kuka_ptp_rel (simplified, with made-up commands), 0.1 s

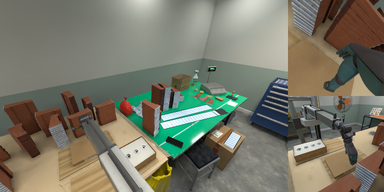R joints 4 85 302 -3 -59 6, 902 -45 113, -18 3 -98, 97 -15 -18, 93, tips 15 -7 122, 21 102 120, 4 103 123, -13 103 119, -28 100 99. Torso joints 696. Base. Camera 19 107 904, 63 -62 -48, -70 -71 0

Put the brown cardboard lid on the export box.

PTP_REL {A1 0.01, A2 -1.02, A3 2.0, A4 -0.03, A5 1.01, A6 0.04}
